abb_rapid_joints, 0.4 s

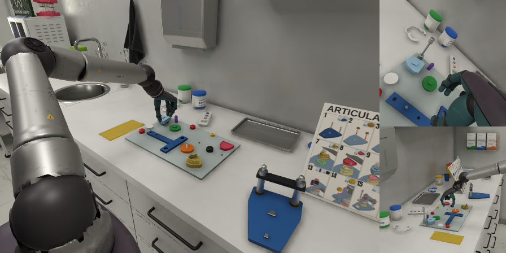R joints -69 60 -62 80 58 35 -6, 616 324 121, 0 0 -100, 99 10 0, 48, tips 15 15 125, 24 78 125, 6 79 125, -10 41 66, -21 39 60. Torso joints 680. Base. Camera -3 -321 549, 68 56 -48, 63 -78 -1
MoveAbsJ [-68.5,60.3,-62.1,79.8,57.7,34.9,-6.1], vmax, fine, tool0;
g_MoveTo 48.1;
Set_thumb [14.6,15.5,124.5];
Set_index [24.1,78.5,125.1];
Set_middle [6.3,78.7,124.9];
Set_ring [-9.8,40.6,66.4];
Set_little [-21.5,38.8,59.6];
Set_torso [680.3];
Set_base [0.0,0.0,0.0];

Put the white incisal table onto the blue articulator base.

MoveAbsJ [-56.9,66.1,-43.2,59.9,63.0,33.5,-32.3], vmax, fine, tool0;
g_MoveTo 47.9;
Set_thumb [14.5,15.4,124.4];
Set_index [24.0,78.5,125.0];
Set_middle [6.3,78.8,124.9];
Set_ring [-9.9,40.7,66.4];
Set_little [-21.3,38.8,59.7];
Set_base [0.1,0.1,0.0];
